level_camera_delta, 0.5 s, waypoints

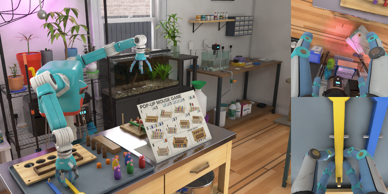R -347 691 1030, -1 100 0, -100 -1 9, 25, tips 0 -21 124, 19 0 123, 0 18 124, -20 0 124. L -41 399 1958, 0 100 0, 11 0 -99, 126, tips 0 73 123, 73 0 123, 0 -73 123, -73 0 123. Base. Camera 1625, -1 29 96, 100 2 0

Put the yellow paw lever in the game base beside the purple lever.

R500499499500500500480t500515493i479500489m500478488r520500489 L500500500 B500500500
